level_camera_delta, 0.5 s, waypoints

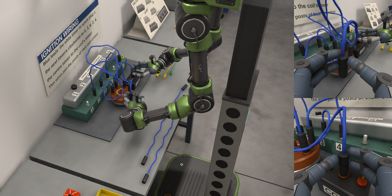R -78 1325 1641, -98 15 -14, -16 -8 98, 15, tips 0 -15 144, 12 17 146, -12 16 146. L -82 1254 1364, -29 18 94, 95 13 27, 11, tips 0 14 144, 12 -14 146, -12 -13 146. Base. Camera 1420, 0 68 73, 100 0 0

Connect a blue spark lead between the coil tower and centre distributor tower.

R499500500500500500512t500493501i500505501m500505501 L500500500500500500489t500482493i500517492m500518492
